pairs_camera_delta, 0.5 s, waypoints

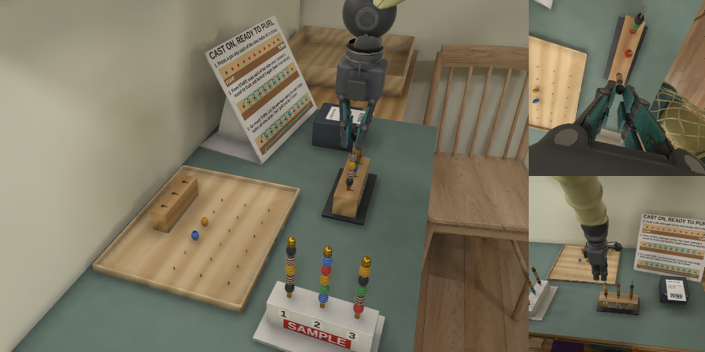R 172 -79 893, 0 82 57, 94 19 -27, 15. Base. Camera 1443, 0 -82 -57

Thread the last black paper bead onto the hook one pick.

position x=+0 y=+6 z=+4 rotation rx=+0.1 ry=+0.0 rz=+0.0 grip=-6 | base forward=+0 left=+0 turn_left=+0.0
